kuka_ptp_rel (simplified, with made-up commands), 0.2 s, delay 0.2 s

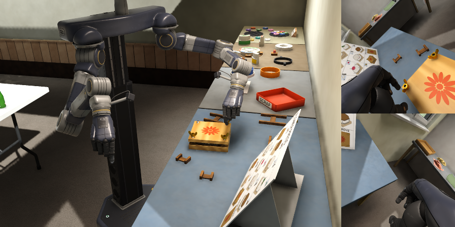R joints 57 47 -45 101 20 -98 28, 506 -398 1048, 0 0 -100, 86 -51 0, 17, tips 14 25 124, 15 70 126, 7 44 74, -10 40 66, -22 39 60. L joints 51 74 -88 80 100 -62 -46, 530 172 982, 0 0 -100, -37 93 0, 17, tips 15 -24 124, 15 -70 125, 6 -43 74, -10 -40 66, -21 -39 60. Torso joints 648. Base. Camera 1378 -848 1658, -70 57 -44, 65 76 -5

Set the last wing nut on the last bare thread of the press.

R: PTP_REL {A1 -0.07, A2 0.20, A3 0.10, A4 -0.05, A5 0.12, A6 -0.14, A7 0.02}
R: GRIP(17.1)
L: PTP_REL {A1 4.40, A2 0.92, A3 -0.83, A4 -0.17, A5 -3.24, A6 3.11, A7 8.23}
L: GRIP(17.1)
SET_torso({t1 -1.3})
